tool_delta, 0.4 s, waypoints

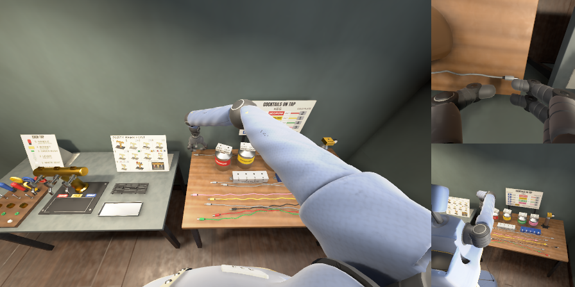R -146 873 822, 0 99 14, -100 0 -2, 27, tips 0 -25 159, 15 24 160, -15 24 160. Base. Camera 969, 0 70 72, 100 0 0

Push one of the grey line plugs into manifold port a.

R497497537t500500500i500500500m500500500 B500500500
